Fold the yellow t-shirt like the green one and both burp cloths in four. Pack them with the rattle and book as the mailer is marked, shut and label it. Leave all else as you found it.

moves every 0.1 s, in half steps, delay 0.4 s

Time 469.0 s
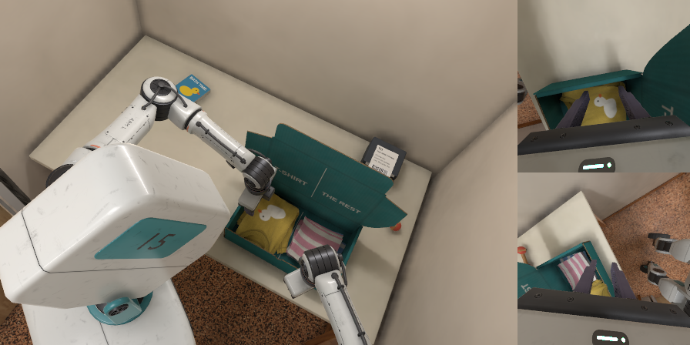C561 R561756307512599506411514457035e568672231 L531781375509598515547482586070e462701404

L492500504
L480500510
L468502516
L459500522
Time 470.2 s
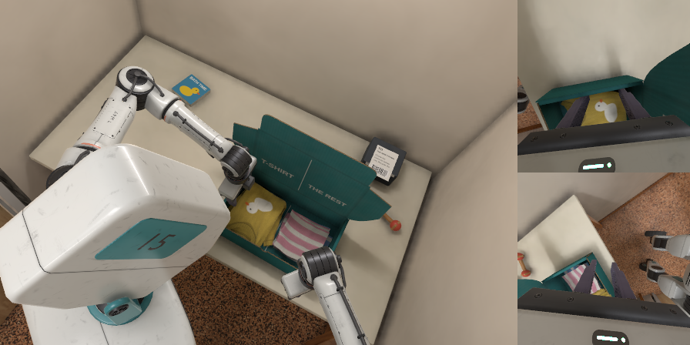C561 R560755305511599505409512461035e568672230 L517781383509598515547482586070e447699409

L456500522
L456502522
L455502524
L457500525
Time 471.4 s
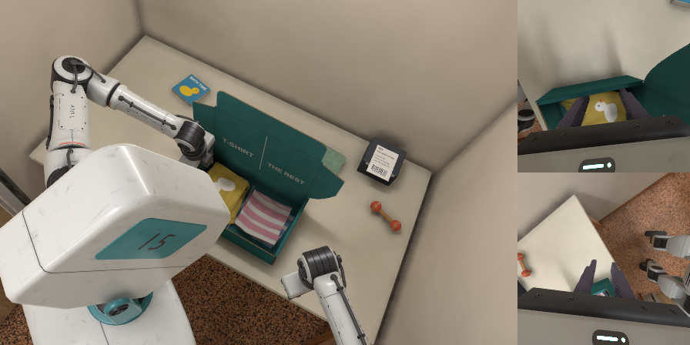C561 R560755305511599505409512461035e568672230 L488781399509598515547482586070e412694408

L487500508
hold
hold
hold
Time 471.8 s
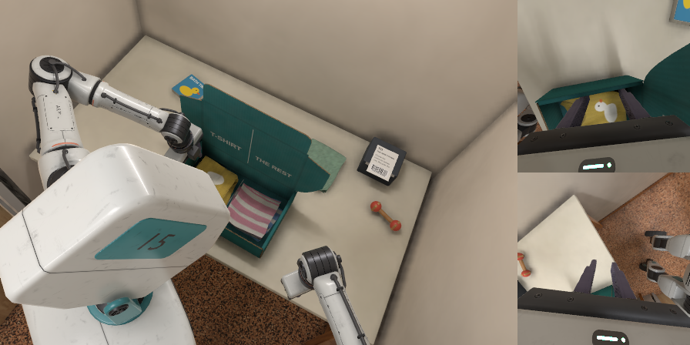C561 R560755305511599505409512461035e568672230 L478781404509598515547482586070e401691404

hold
L509490494
L519476487500498500507
L526460482499488502500
L529450481497478500513
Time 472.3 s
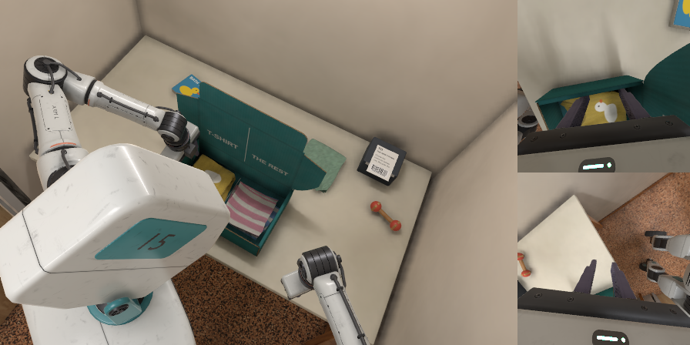C561 R560755305511599505409512461035e568672231 L477781404509598516547482586070e401691404

L527448480497472500500
L524450481497470500504
L527458480496472499500
L533468479494474498504
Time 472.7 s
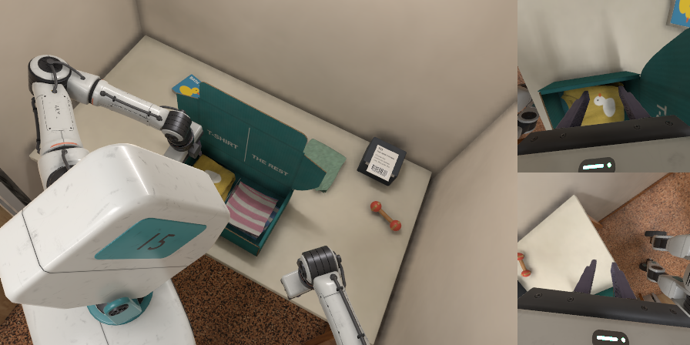C561 R560755305511599505409512461035e568672231 L481775401507599515542483589083e406691406

L535472479494474495500e536490512
L537476477490474493503
L539476477489474494500
L541480475489474494504
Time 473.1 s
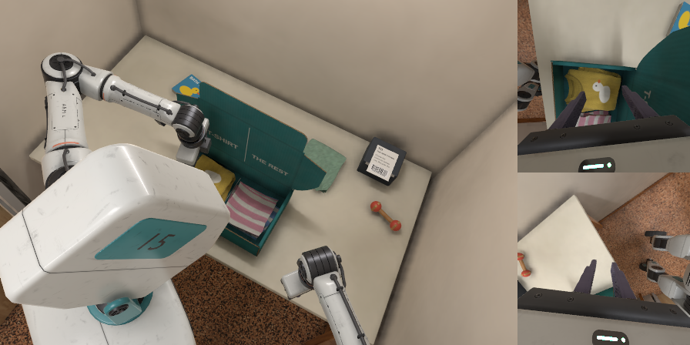C561 R560755305511599505409512461035e568672231 L486765398504599514523485596087e411691408

L543484475490474493500
L542488474490474493500
L535492479492480494500
L525498486494486495500
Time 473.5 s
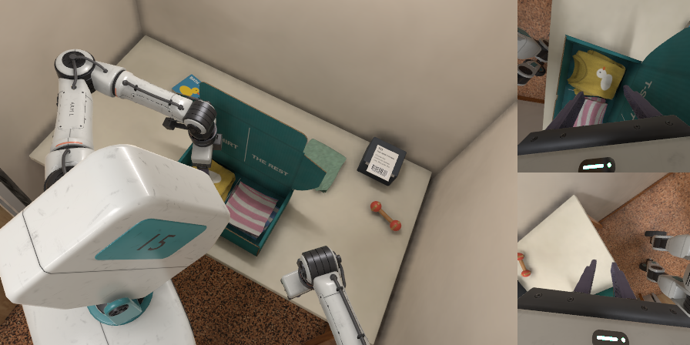C561 R560755305511599505409512461035e568672231 L496759392506600508500492600098e421690410

L512500494
L504500498
L500500500500500500500
L500500500
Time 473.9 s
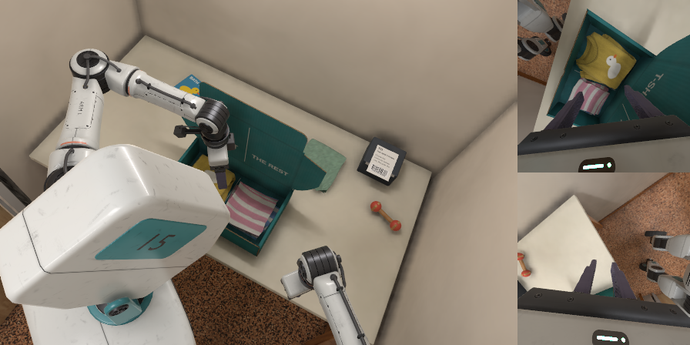C561 R560755305511599505409512461035e568672231 L504757387510599503483499598098e427690411

B500500501
B500500508
B500500520
R499500502 L499500502 B500500533
R498500503 B500500546
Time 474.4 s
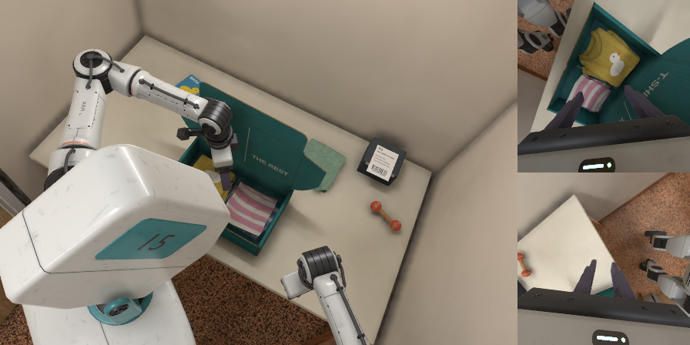C561 R560755306511599505409512461035e568672231 L505757386510599502480500598098e428690411

L497500500 B500500556
L497500500 B500500564
B500500570
B500500572
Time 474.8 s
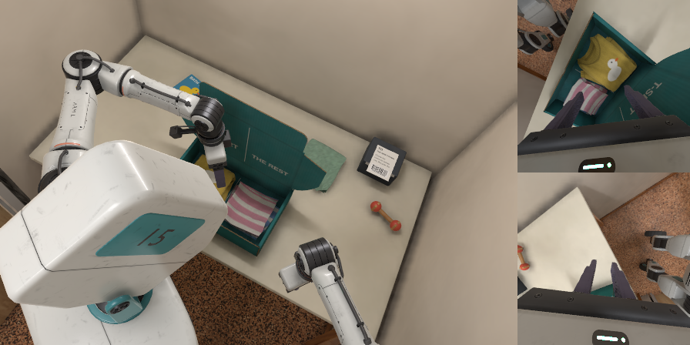C561 R557755314511599506412512454035e571672242 L497757390510599503473500596098e415690408

R499500502 B500500571
L500500500 B500500568
B500500562
B500500553
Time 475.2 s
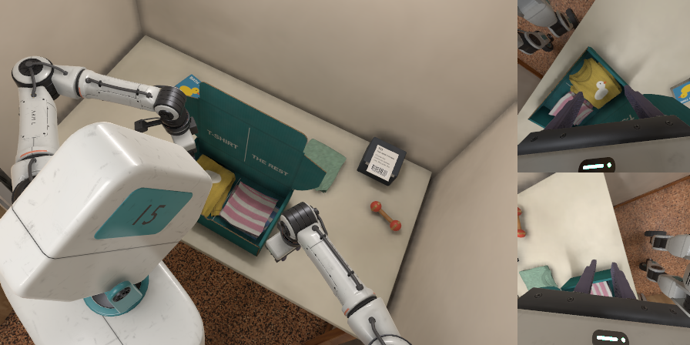C561 R547755335509599507423512437035e575672268 L472757397509599505454500589098e387690397

R503500500 B500500543
B500500530
B500500516
R502500497 L504500501 B504500505
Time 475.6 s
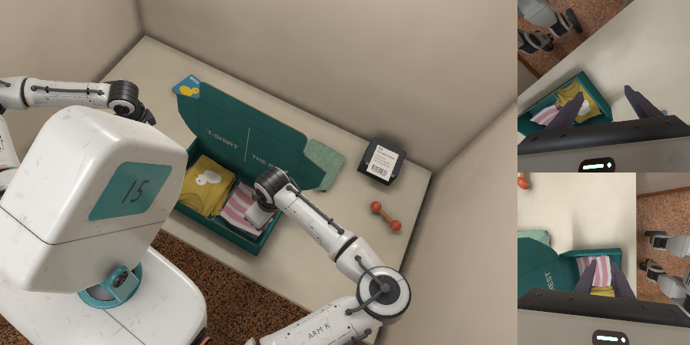C561 R534755351508599509436512424035e575672288 L449757399509599506439500579098e369690386

B515500500
B530500499
B539500499
B536500500
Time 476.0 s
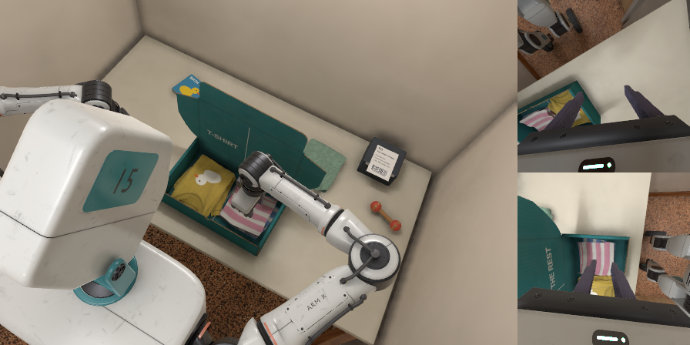C561 R526755359507599510444512418035e573672300 L437757398508599507431500572098e358690377

R500500500 B523500500
hold
hold
hold
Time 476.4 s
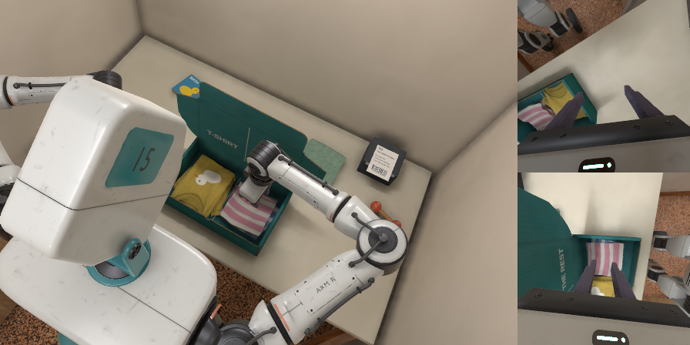C561 R533756371507599510444512418035e580672313 L444757410508599507431500573098e366690391

hold
hold
hold
L498500499
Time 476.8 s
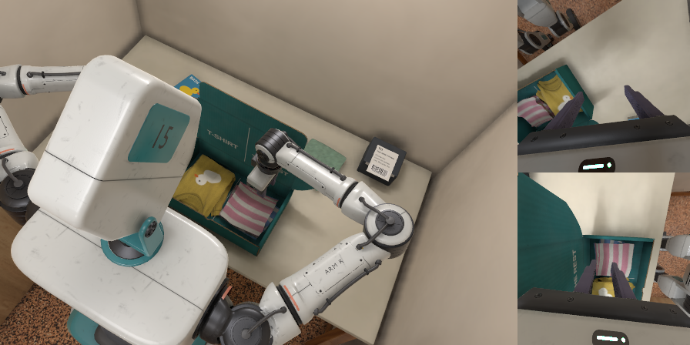C561 R535755374507599510444512418035e581672314 L445756413508599507431500573098e367690392

hold
hold
hold
R518500489498502499500 L494500508
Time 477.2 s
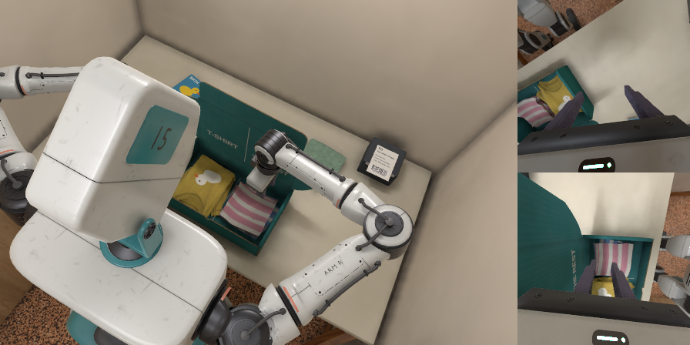C561 R535755374507599510444512418035e581672314 L446757413508599507431500573098e367690392

R542502476496504499500 L487502521500498500507
R564504463492504497500 L484504535
R582506453491506496500 L486508547500498500510
R587506452490508497500e529502440 L489512552500498500500
R586510451490508497500e524504443 L494514555500496500504
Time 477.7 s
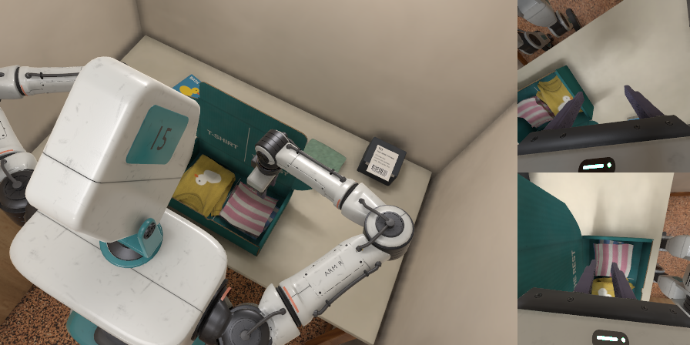C561 R536755373507599509443512418035e582672313 L445757414508599507431500573098e366690392

R585510456492506497500e520506445 L501516560504496498500
R587512460494508495500 L505518564506498495504
R590516472497508498500 L513524569508498493500
R593522484498508499500 L520530577510496493504
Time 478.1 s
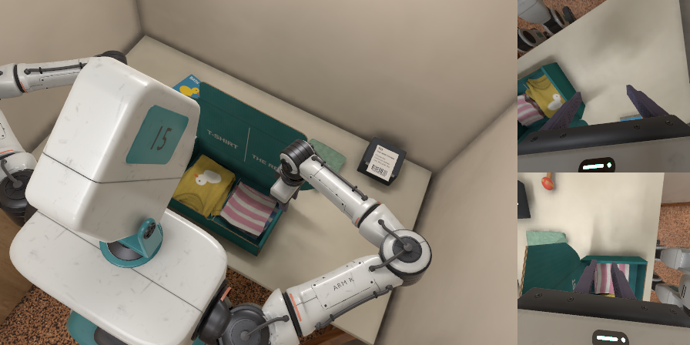C561 R555757362509600502439507421035e590674298 L442759425508599507430501571112e367691393

R597524497498510499500 L528532580512496491500
R596524504501510498500 L532532578513496489500
R594528507508508496500e505510484 L534532572514496488500e527510515
R593528512513506492504 L536530566515496486503
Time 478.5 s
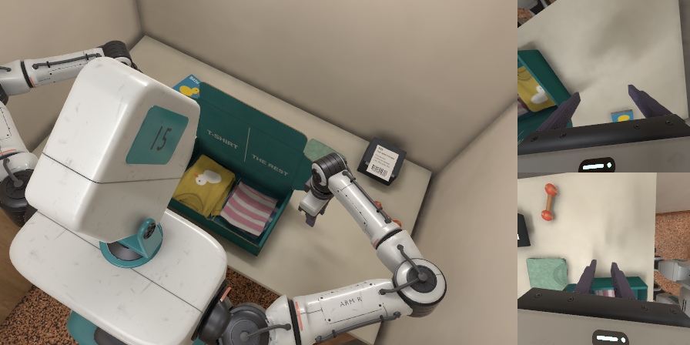C561 R572759355511599498435505424035e593676289 L443763437511599510429501570116e370692394

R595528520514508491500 L538528563518498486500
R593532526514508491500 L539530561518498486500
R591534532516506489500 L541530562515496486500
R587536534518504489500 L544528562515498486500
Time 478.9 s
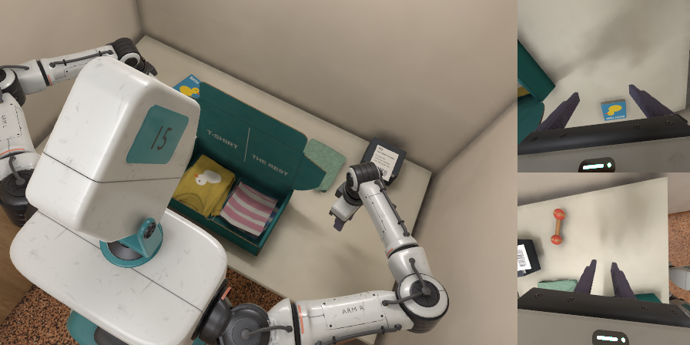C561 R594765355512599498430507429035e595680284 L449770454518597518426500568120e377696398

R585538540522502487500 L547528564514500488500
R581536545525500483500e499520514 L549528566513500489500
R564528542521498485500 L542522554512498491500
R543520532516498489500 L529514539510498493500
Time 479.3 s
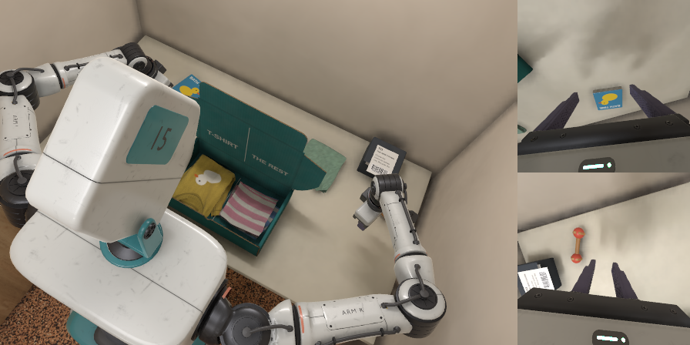C561 R615772360518598508427519434039e595684283 L458777468527592530425500566123e384701401

R521510518 L515508521
R504502505504500498500
R499500502
hold
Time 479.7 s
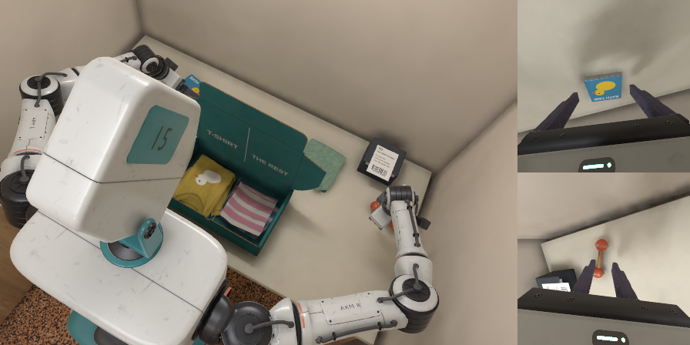C561 R632780369528593523430536438039e595689286 L468783482533586538425500566123e395707403

R499502502
R500508503496500502500 L503506502
R502516504494500505497 L505512506500500500495
R502526507493500510500 L508520509
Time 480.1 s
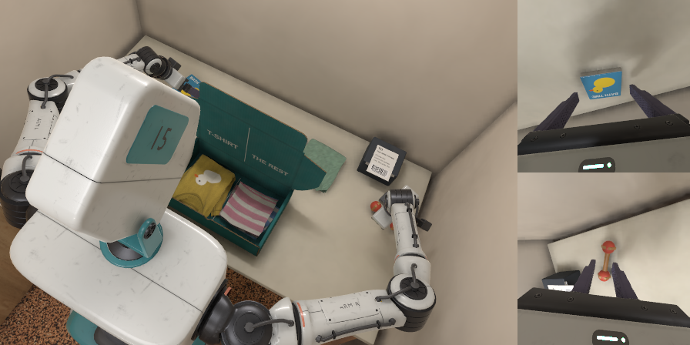C561 R635781371530591527431540440039e595690286 L470784484535585540425500566123e398708403

R503530510492500511500 L509526512
R504534508491500508500 L511528513
R505532506492500507497 L511526513500500500496
R506526505495500506500 L508520509
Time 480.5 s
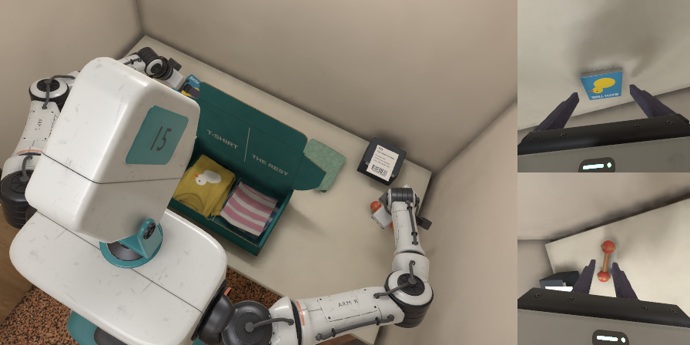C561 R635783371529593524430538439039e594691289 L470785485535585540425500566123e399709403

R505518504498500503500 L505514506
R502510501 L502506504
hold
R501500498500500500500 L500500500
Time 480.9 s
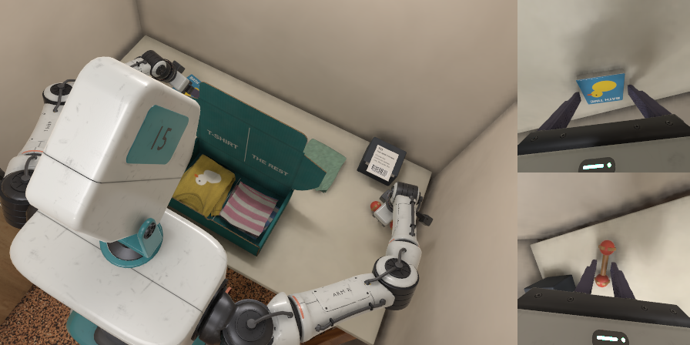C561 R636791373521596518428528437033e591697298 L472791488535585540425500566114e406712403

hold
hold
R500500500500500500494 L500500500500500500494
hold
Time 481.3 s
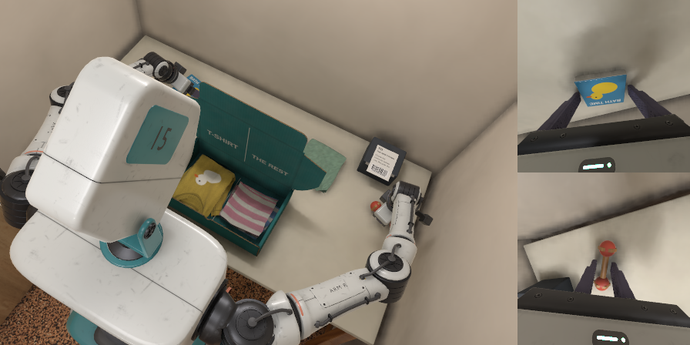C561 R637793374520596517427526436033e589700301 L473793489535585540425500566114e409713403

hold
L500500500500500500494
R500500500500500500494
L500500500500500500494
R500500500500500500494
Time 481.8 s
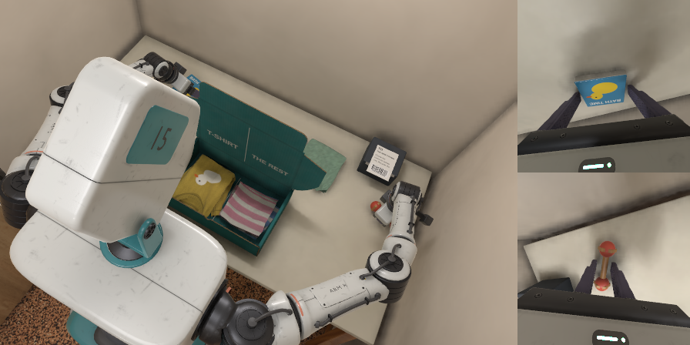C561 R637793373520597517427526436027e590700301 L473793489535585540425500566108e409713403

hold
R500500500500500500495
L500500500500500500494
R500500500500500500496
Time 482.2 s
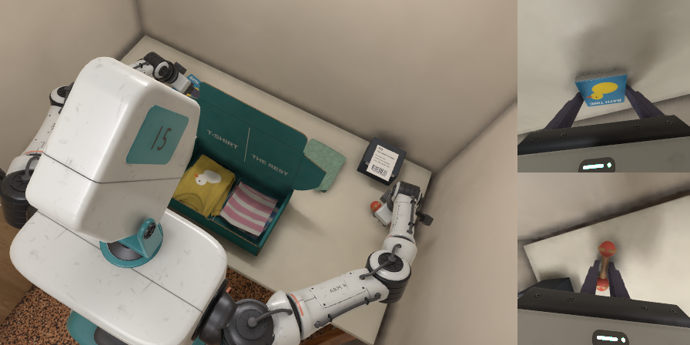C561 R637793373520597517427526436015e590700301 L473793489535585540425500566099e409713403

hold
R500500500500500500496
hold
R500500500500500500504
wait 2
R497478498499500502500 L498478499
R494454495 L496454495499500502500e477468508
R486438489496500502500 L486438485495500504500
R475438479493498502500 L476438472490498507500
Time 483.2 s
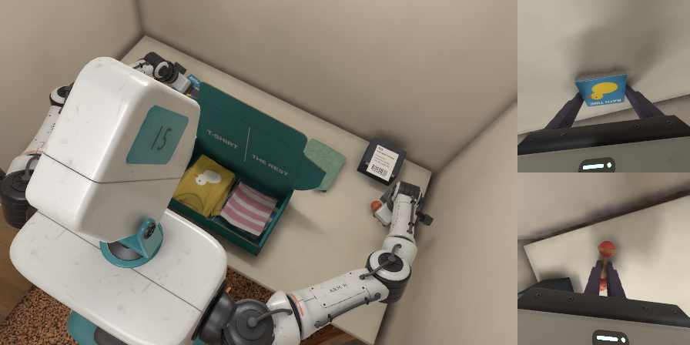C561 R637793373520596517427526436012e590700301 L473793489535585540425500566099e409713403

R457446471492498504500 L458448452487496511500
R443456463489498504500e510458463 L445460432486496512500
R432462460489498504500 L439466421483496513500
R427466461489496504500 L440470416482496511500
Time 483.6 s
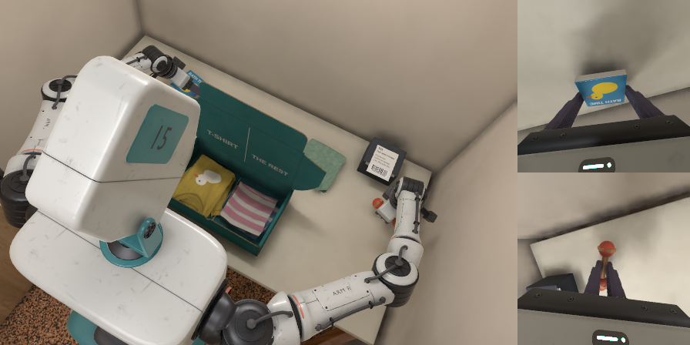C561 R635785372519597516427525436012e591694298 L472785487533586539425500566099e404708404

R422472460489494504500 L446470415483496513500
R418470462489492504500 L454468417484496511500
R413472466489492504500e500478483 L460470416484494511500e459474485
R411474469489492504500 L463472416484494511500
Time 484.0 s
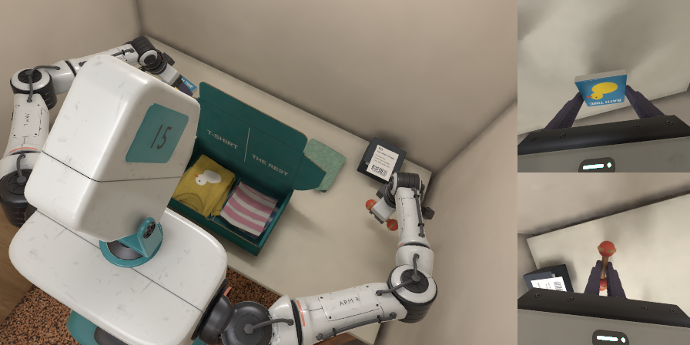C561 R621773364516598509428518433012e595684286 L459774471523593529422500563099e386699402

R409476475489492504500 L466474421484494511500
R409478485489490504500 L474476424486494509500
R408482497495488504500 L487476426491494506500
R406484506500488503500 L500478426493494502500
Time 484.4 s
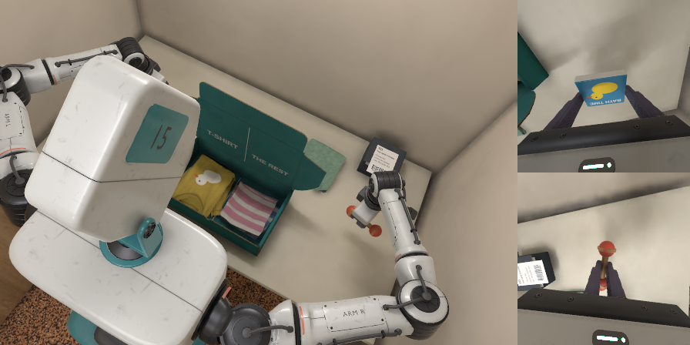C561 R603767356514599503432511428012e595680281 L449768452514597520420500559099e376694398

R406486513506488502500e493484527 L514480423494494501500
R407488518506488502500 L527484426496492502500
R410492531507488500500 L535490436499494502500
R414498539510490500500 L540494445501496498500e521492513
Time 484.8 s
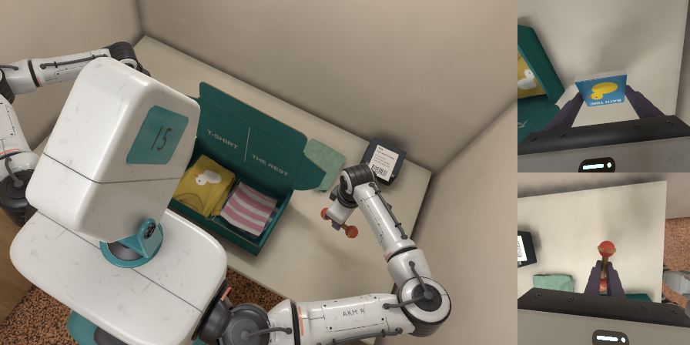C561 R582762353512599499438506422012e594678284 L445762436508599513417500556099e371692395

R414502546514490501500 L546498452502496497500
R414502549518488499500 L548500456505496496500
R419504550520488497500e475494558 L551500458506496495500
R423508550522490497500 L554500460508498493500
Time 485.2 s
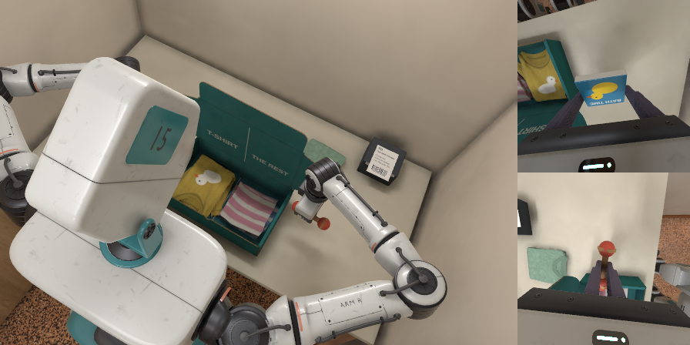C561 R562760358512599505445511417012e591675294 L451759420507599512414499551099e373691396

R436520557525494493500 L557500460510500493500
R449534562526498489500 L557498460513500492500
R468536556523500489500 L548498468510500493500
R482530544518500493500 L535500479508500493500
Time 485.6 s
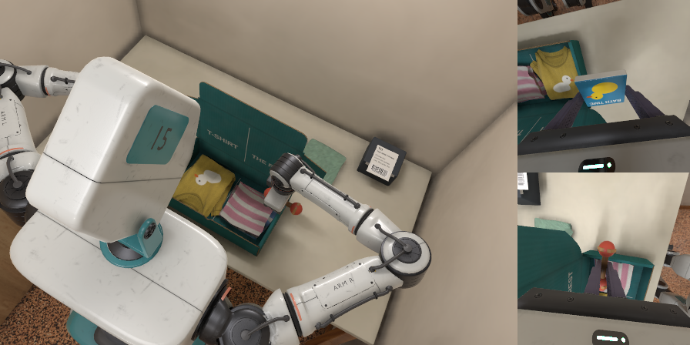C561 R544761369513597520452524415012e586675308 L462759411509598517412500548099e382691401

R492518524511500496500 L518500489
hold
hold
hold
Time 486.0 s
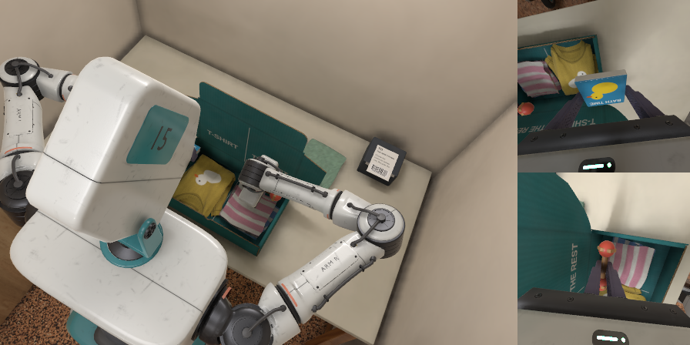C561 R533768382520591536456541420012e579680320 L473759403514596526412500548099e391693404

hold
hold
R503500500 L500500500502500501500
hold
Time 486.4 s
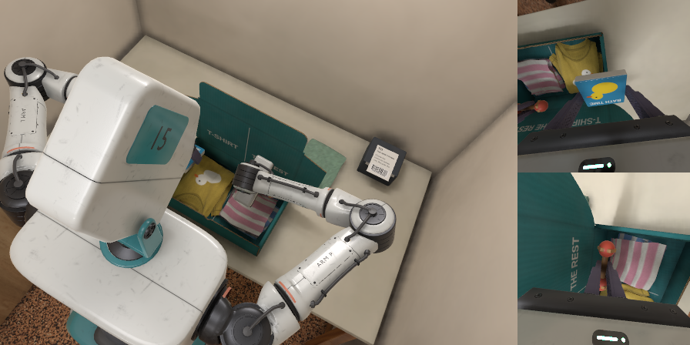C561 R533769384521590539457544421012e578681321 L474759402515595527412501548099e392693404

hold
hold
R504512505
R506528512501500498500
R507540518504500498500
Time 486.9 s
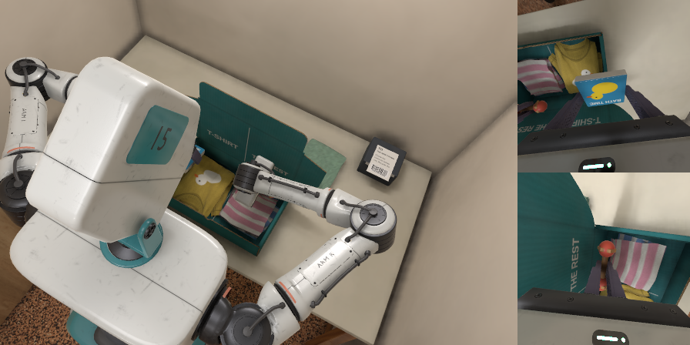C561 R533769384521590539457544421012e579681320 L474759402515595527412500548099e392693404

R507546520504500498500e489522514
R507546518e491522513
R505540514503500500500
R504536508
